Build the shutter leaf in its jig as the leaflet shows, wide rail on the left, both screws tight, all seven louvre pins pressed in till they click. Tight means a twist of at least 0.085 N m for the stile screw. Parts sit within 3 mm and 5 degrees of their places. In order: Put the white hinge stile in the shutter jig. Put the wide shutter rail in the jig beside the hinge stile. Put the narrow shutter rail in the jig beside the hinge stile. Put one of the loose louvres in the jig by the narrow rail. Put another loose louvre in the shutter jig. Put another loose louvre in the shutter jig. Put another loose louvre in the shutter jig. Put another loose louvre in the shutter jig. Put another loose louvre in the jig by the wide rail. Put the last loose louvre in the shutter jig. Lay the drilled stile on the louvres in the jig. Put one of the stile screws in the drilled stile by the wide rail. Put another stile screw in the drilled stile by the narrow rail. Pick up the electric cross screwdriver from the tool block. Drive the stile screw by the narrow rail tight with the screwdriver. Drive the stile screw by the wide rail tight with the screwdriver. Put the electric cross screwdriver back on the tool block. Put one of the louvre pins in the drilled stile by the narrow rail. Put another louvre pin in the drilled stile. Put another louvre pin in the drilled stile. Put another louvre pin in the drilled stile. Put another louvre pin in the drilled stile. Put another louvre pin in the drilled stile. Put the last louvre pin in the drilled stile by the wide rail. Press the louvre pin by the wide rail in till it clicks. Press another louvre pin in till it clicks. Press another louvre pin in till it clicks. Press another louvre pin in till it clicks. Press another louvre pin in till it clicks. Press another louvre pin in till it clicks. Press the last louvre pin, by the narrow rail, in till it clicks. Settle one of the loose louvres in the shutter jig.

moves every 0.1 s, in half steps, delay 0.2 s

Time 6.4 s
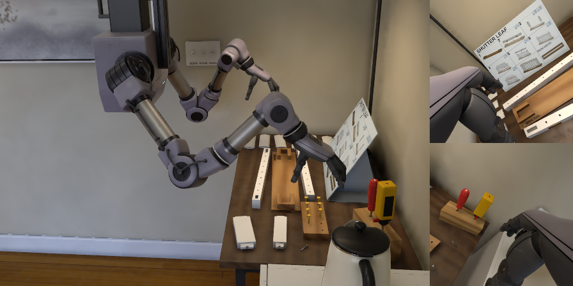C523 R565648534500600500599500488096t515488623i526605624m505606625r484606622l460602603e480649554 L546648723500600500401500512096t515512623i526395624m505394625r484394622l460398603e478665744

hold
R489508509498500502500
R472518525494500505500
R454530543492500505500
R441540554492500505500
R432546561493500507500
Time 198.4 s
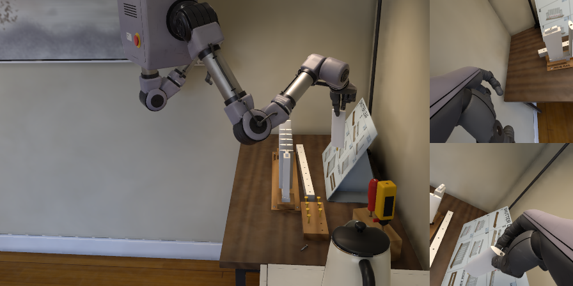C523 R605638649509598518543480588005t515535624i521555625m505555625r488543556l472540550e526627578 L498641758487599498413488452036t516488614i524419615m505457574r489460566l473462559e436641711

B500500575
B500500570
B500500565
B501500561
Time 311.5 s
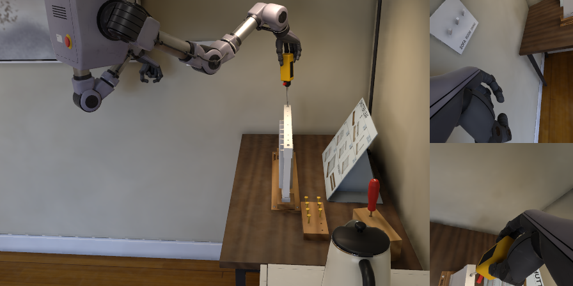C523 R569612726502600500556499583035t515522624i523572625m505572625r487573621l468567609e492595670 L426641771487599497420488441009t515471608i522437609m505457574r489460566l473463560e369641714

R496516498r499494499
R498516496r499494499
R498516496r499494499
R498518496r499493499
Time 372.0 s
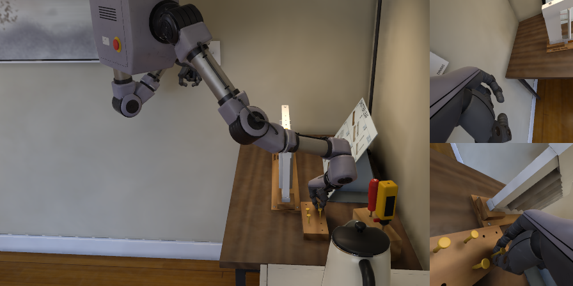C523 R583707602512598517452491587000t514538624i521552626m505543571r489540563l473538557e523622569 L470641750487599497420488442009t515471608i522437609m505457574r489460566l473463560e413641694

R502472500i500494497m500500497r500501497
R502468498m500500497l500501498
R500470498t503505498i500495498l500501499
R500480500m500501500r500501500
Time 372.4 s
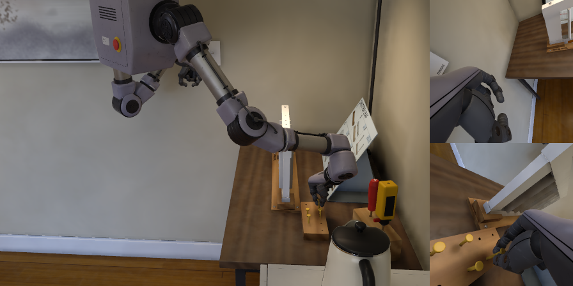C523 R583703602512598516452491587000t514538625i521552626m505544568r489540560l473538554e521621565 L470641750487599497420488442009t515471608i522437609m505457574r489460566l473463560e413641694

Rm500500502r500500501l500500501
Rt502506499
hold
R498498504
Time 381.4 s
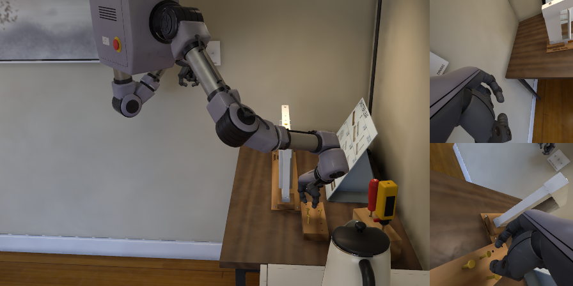C523 R573697592512598517452491587011t515528625i522565626m505543574r489540566l473538559e514613547 L470641750487599497420488442009t515471608i522437609m505457574r489460566l473463560e413641694

R496534504
R498528502
R496522502
hold
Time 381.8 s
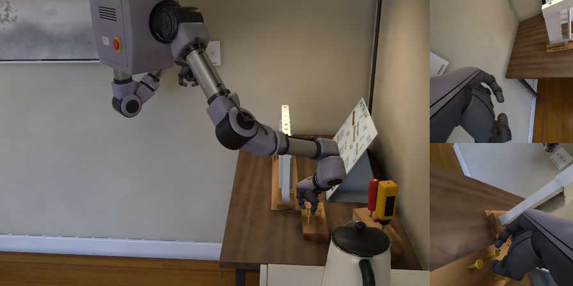C523 R573704593512598517452491587011t515528625i522565626m505543574r489540566l473538559e513618552 L470641750487599497420488442009t515471608i522437609m505457574r489460566l473463560e413641694

R500504500
hold
hold
Rt500504500i500497500
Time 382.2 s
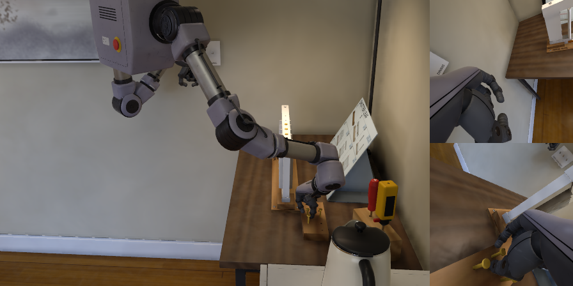C523 R572707593512598517452491587011t515528625i522565626m505543574r489540566l473538559e513620555 L470641750487599497420488442009t515471608i522437609m505457574r489460566l473463560e413641694

Rt500507500i500494500
Rt500507499i500494499
Rt500507499i500493499
Rt500506500i500494500
hold
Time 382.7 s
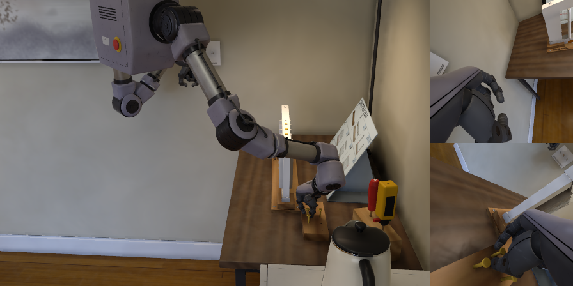C523 R572707593512598516452491587003t515534625i522560626m505543574r489540566l473538559e514620555 L470641750487599497420488442009t515471608i522437609m505457574r489460566l473463560e413641694

Rt500504500i500495500
Rt500502499
Rt500506498i499494498m500500499r500500499l500500499
Rt501508497i500493497m500500497r500500497l500500497
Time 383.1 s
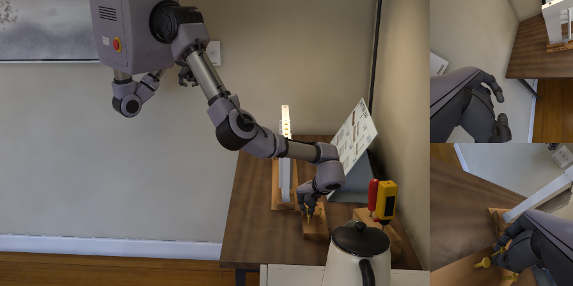C523 R572707593512598516452491587000t515538625i521555626m505543574r489540566l473538559e514620555 L470641750487599497420488442009t515471608i522437609m505457574r489460566l473463560e413641694

R500498500t501509497i499492497
R500492500m500500497r500500497
R500486500t502508498m500500497r500500497l500500498
R500478500m500500497l500500498
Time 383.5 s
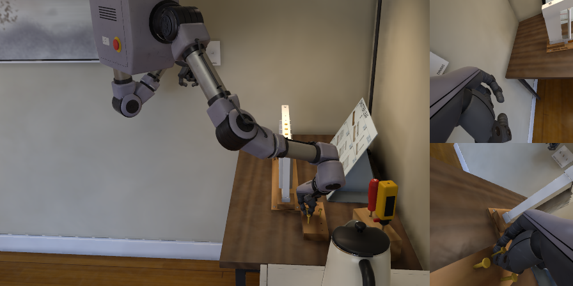C523 R572707593512598516452491587000t514539624i521553626m505543572r489540563l473538557e513620554 L470641750487599497420488442009t515471608i522437609m505457574r489460566l473463560e413641694

R500472500m500500497r500500497l500500498
R502468498
R500470500m500500497r500501498l500501498
R500482500
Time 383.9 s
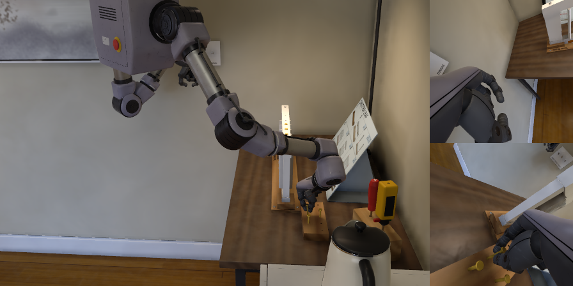C523 R572703593512598516452492587000t514540624i521553626m505543568r489540560l473538555e513617551 L470641750487599497420488442009t515471608i522437609m505457574r489460566l473463560e413641694

hold
Rt503508498m500501499r500501499l500501499
R500500500
R500496504
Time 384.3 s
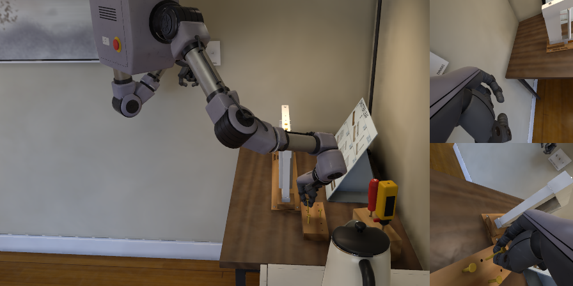C523 R572699593512598516452491587000t514540624i521553626m505543565r488541558l473539553e513615547 L470641750487599497420488442009t515471608i522437609m505457574r489460566l473463560e413641694

R506484523500498504500
R515470547501496508500
R523456570501496508500
R524448582501496508500
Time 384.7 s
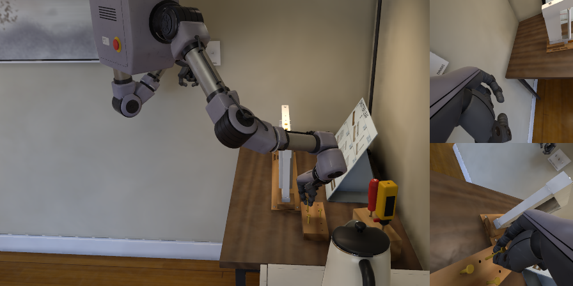C523 R573697595511598517452491587000t515540625i521553626m505544565r488542558l472540552e513615548 L470641750487599497420488442009t515471608i522437609m505457574r489460566l473463559e413641694

R525442594503494506500
R525438606502492504500
R519436611500490500500
R511438609500492498500
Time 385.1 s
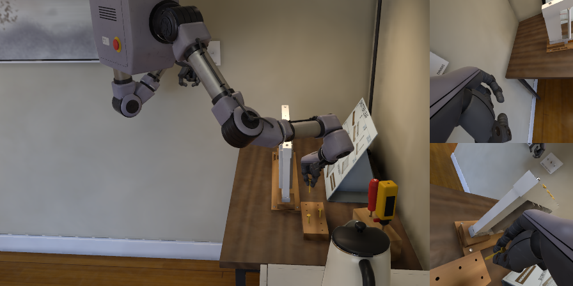C523 R577687611505598518449487585000t515540625i521553626m505544565r488542558l472540552e518619557 L470641750487599497420488442009t515471608i522437609m505457574r489460566l473463559e413641694

R507436610500494496500
R503434612500496496500
R501436610499498494500
R501436610499502494500
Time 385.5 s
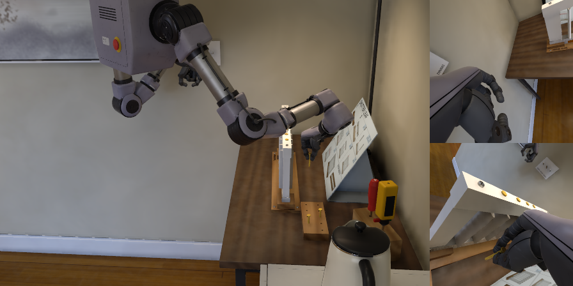C523 R580673635505598518444488582000t515540625i521553626m505544565r488542558l472540552e522624574 L470641750487599497420488442009t515471608i522437609m505457574r489460566l473463560e413641694

R501436608500506496500
R501436606500510498500
R500436602500510498500
R499442593500510498500
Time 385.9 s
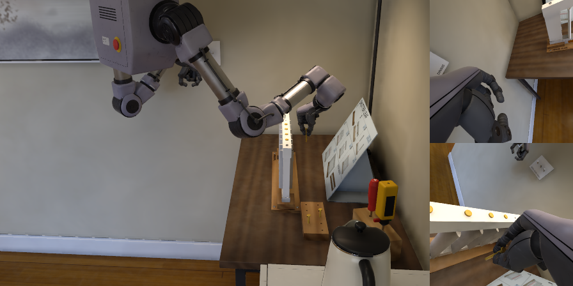C523 R581659658509598517444490583000t515540625i521553626m505544565r488542558l472540552e523628594 L470641750487599497420488442009t515471608i522437609m505457574r489460566l473463560e413641694

R499452574500510498500
R498462559502508498500
R499476534
hold
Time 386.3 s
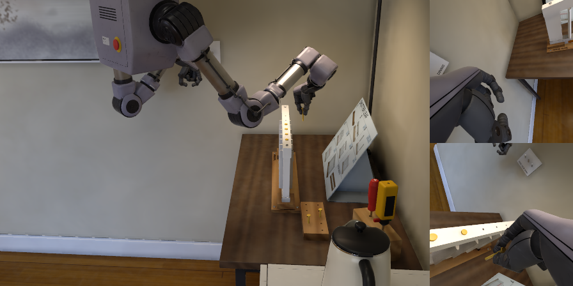C523 R581647678511598516451491587000t515540625i521553626m505544565r488542558l472540552e523626615 L470641750487599497420488442009t515471608i522437609m505457574r489460566l473463560e413641694

hold
hold
B499501500
B493507500
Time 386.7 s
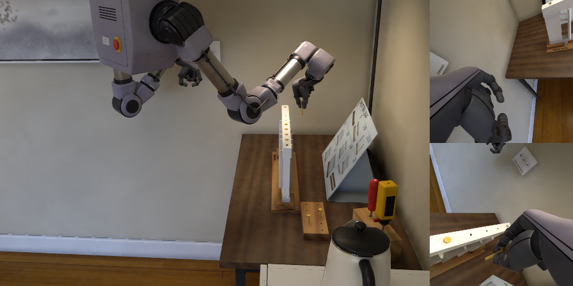C523 R581644682512598517452491587000t515540625i521553626m505544565r488542558l472540552e523625619 L470641750487599497420488442009t515471608i522437609m505457574r489460566l473463560e413641694

B483516501
B474524501
B473526501
B480519501
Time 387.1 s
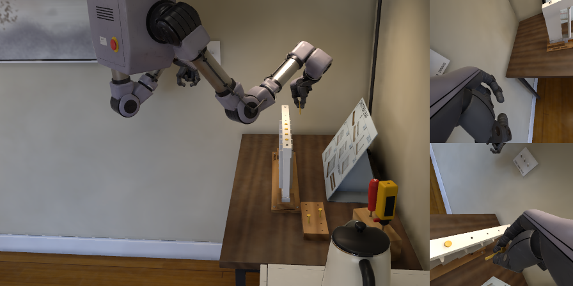C523 R577644683513598517452491587000t515540625i521553626m505544565r488542558l472540552e519625619 L466641750487599497420488442009t515471608i522437609m505457574r489460566l473463560e409641694

hold
hold
hold
Rt503508498i499491497
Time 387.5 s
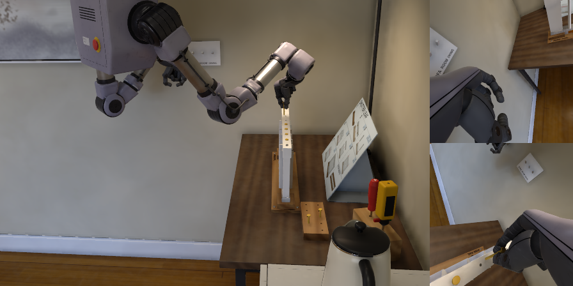C523 R564644685512598517452491587000t515540625i521553626m505544565r488542558l472540552e507625621 L453641752487599497420488442009t515471608i522437609m505457574r489460566l473463560e397641696

hold
hold
hold
hold
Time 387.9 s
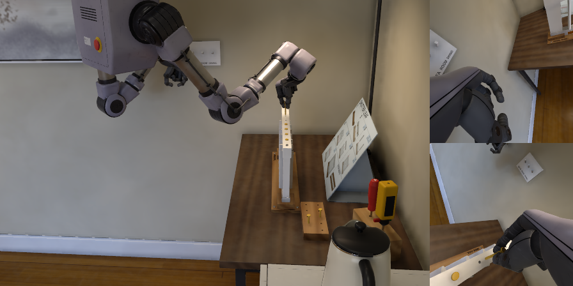C523 R565644685512598517452491587000t515539625i521553626m505544565r488542558l472540552e508625621 L455641752487599497420488442009t515471608i522437609m505457574r489460566l473463560e398641696

R500510502
R500520502
R498520502
R500512500
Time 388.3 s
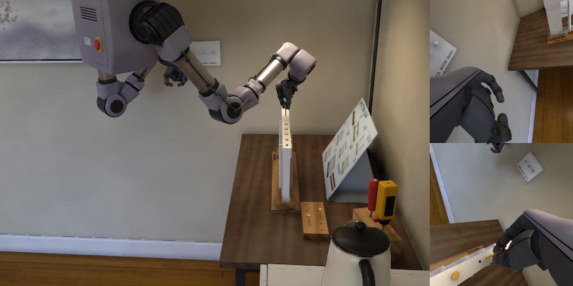C523 R565645685512598517452491587000t515539625i521553626m505544565r488542558l472540552e508625621 L455641752487599497420488442009t515471608i522437609m505457574r489460566l473463560e398641696

R500506500
hold
hold
hold
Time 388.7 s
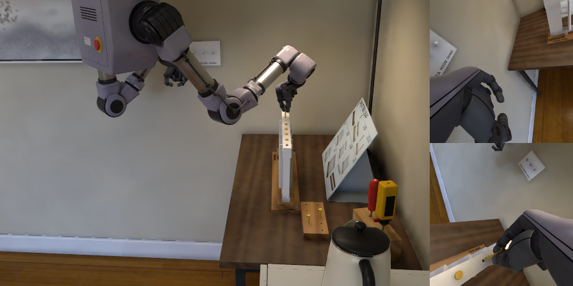C523 R565648685512598517452491587000t515539625i521553626m505544565r488542558l472540552e507626621 L455641752487599497420488442009t515471608i522437609m505457574r489460566l473463560e398641696

hold
hold
R500500502
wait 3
R502502500
R504504498
R504508498
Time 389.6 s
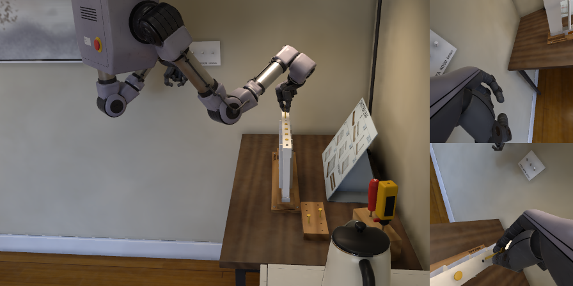C523 R565648685512598517452491587000t515539625i521553626m505544565r488542558l472540552e507626621 L455641752487599497420488442009t515471608i522437609m505457574r489460566l473463560e398641696

R502510498
R500510500
R500508500
R500508500
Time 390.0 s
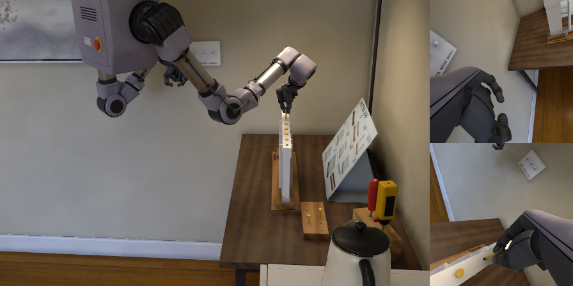C523 R566649685512598517452491587000t515539625i521553626m505544565r488542558l472540552e507626621 L455641752487599497420488442009t515471608i522437609m505457574r489460566l473463560e398641696

R500510500
R500510500
R500510500
R500510500
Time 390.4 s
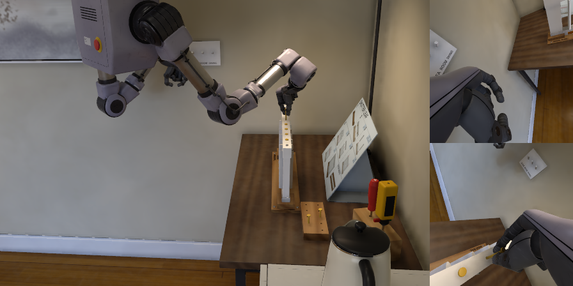C523 R566651685512598517452491587000t515539625i521553626m505544565r488542558l472540552e507626621 L455641752487599497420488442009t515471608i522437609m505457574r489460566l473463560e398641696

R500508500
R500506500
hold
hold
